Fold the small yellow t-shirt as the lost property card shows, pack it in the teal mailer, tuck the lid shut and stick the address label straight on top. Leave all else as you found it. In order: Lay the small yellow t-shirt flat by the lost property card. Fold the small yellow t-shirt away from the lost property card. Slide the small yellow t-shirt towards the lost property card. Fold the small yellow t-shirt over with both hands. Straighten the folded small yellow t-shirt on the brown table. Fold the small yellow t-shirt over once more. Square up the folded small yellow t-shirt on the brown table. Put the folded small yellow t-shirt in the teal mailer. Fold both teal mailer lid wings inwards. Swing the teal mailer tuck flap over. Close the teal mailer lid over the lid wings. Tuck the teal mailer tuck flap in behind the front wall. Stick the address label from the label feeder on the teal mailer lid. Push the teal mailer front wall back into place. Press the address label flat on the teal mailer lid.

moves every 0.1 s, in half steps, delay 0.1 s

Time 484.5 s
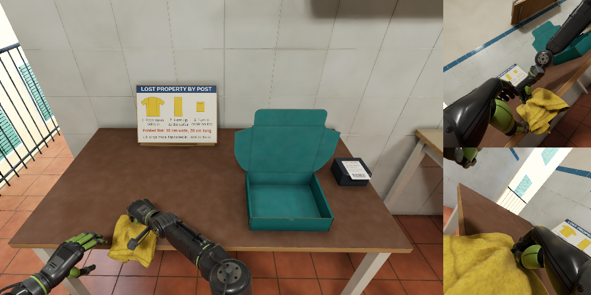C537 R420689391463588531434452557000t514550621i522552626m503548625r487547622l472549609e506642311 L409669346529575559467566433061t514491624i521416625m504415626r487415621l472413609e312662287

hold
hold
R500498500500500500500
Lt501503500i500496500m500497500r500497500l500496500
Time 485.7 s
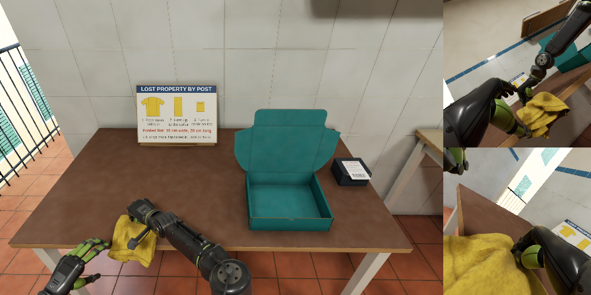C537 R420689391463587532434451557000t514550621i522551626m503548625r487547622l472549609e506642311 L410676344535557574476582448090t515506625i521401626m504402626r487401622l473404607e313676275

L504550496525496489500m500493500r500494500
L504554498525496489500l499495497
L504558498525496489500
L504558498525496489500
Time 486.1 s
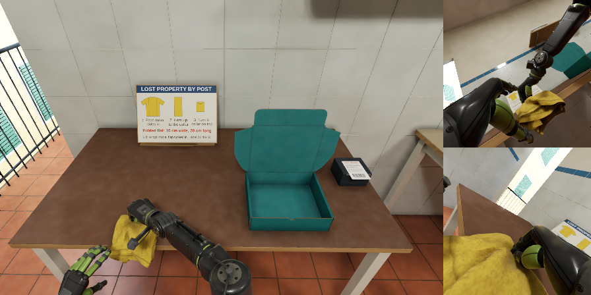C537 R420689391463587532434451557000t514550621i522551626m503548625r487547622l472549609e506642311 L410687344537540584484592463096t515512623i521398625m504394625r487394622l472399604e318686266

L504548504517498492500
L505536511
L504524516
L502518514
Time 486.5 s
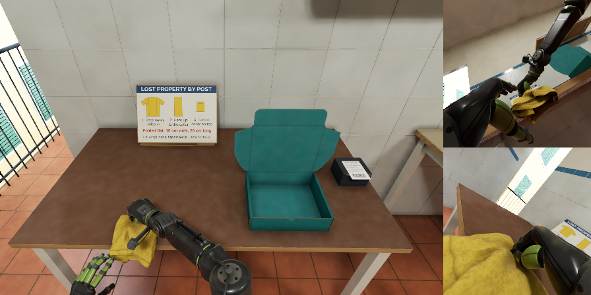C537 R420689391463587532434451557000t514550621i522551626m503548625r487547622l472549609e506642311 L411696345537527589490596475096t515512623i521398625m504393626r487394622l472399604e324691265

L503508508
hold
L500498500
hold
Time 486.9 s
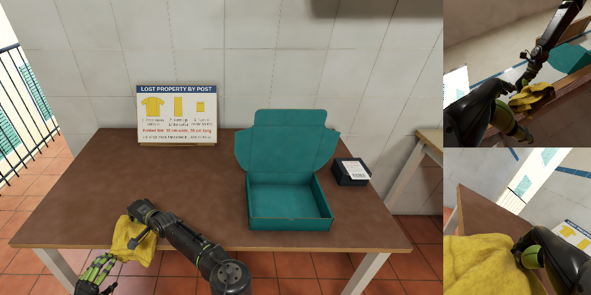C537 R420689391463587532434451557000t514550621i522551626m503548625r487547622l472549609e506642311 L412700347537527589490596475096t515512623i521398625m504393626r487394622l472399604e325692266

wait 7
Li500497499
hold
hold
hold
hold
hold
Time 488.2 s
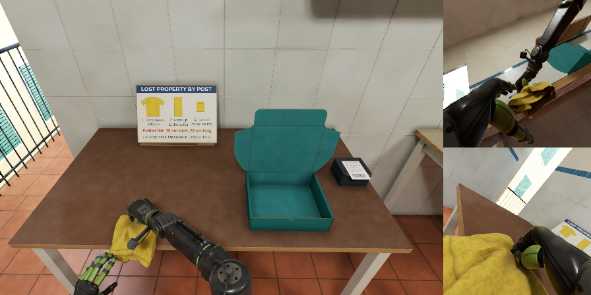C537 R420689391463587532434451557000t514550621i522551626m503548625r487547622l472549609e506642311 L412700347537528589489596475096t515512623i521395625m504393626r487394622l472398604e325692266

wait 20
L500496504
L501496510
L500494516
L500492520
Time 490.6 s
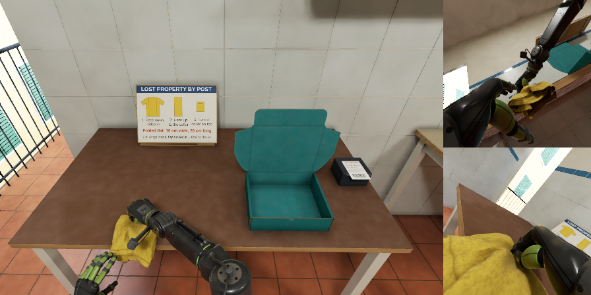C537 R420689391463587532434451557000t514550621i522551626m503548625r487547622l472549609e506642311 L412700348537528589489596475096t515512623i521395625m504393626r487394622l472397603e325692266

L500492522
L501492524
L503492524
L503492524
